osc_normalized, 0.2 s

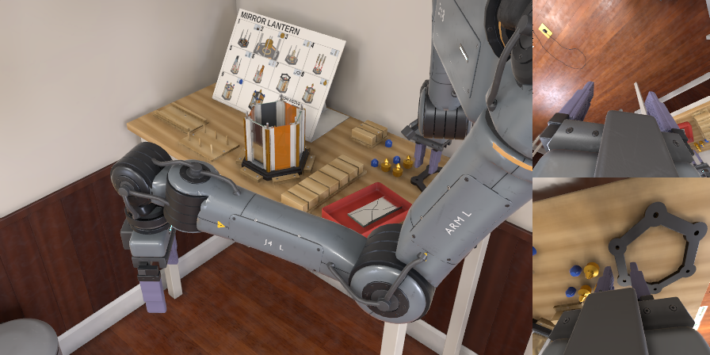R -52 -572 36, 0 0 -100, -75 66 0, 32. L 496 63 247, 0 0 -100, 0 -100 0, 94. Base. Camera 282 712 917, 6 -81 -58, -100 -5 -3

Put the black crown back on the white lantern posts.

[0.001, 0.001, -0.075, 0.000, 0.000, 0.000, 0.32, 0.000, 0.000, 0.000, 0.000, 0.000, 0.000, -1.00, 0.000, 0.000, 0.000]
